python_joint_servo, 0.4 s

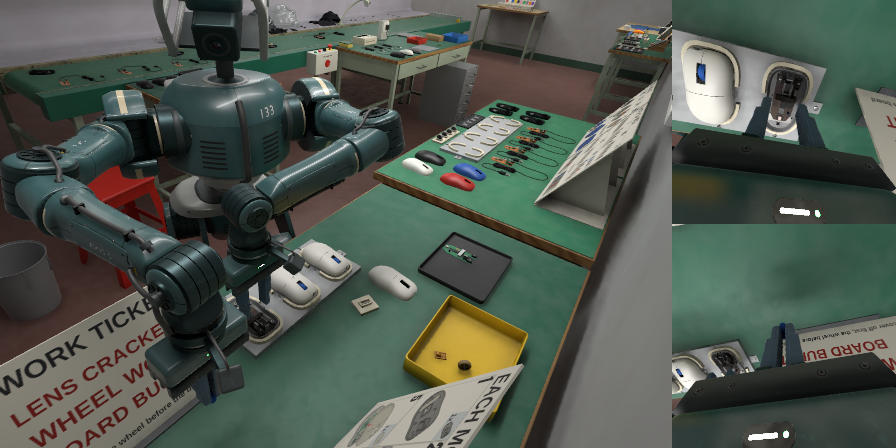R joints 102 23 -103 57 104 -91 8, 598 -194 105, -2 -1 -100, 41 -91 0, 6. L joints 103 -1 -103 80 -75 80 -78, 433 -80 62, 0 1 -100, 41 -91 -1, 35. Torso joints 257. Base. Camera 931 -212 601, -71 41 -57, 46 89 7
right.servo_j([1.782, 0.409, -1.790, 0.987, 1.808, -1.585, 0.136])
right.gripper.move(0.006)
left.servo_j([1.801, -0.015, -1.796, 1.395, -1.301, 1.399, -1.364])
left.gripper.move(0.035)
torso.move(0.257)
base.move(0.000, 0.000, 0.000)

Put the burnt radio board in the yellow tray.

left.servo_j([1.789, -0.015, -1.804, 1.397, -1.314, 1.383, -1.360])
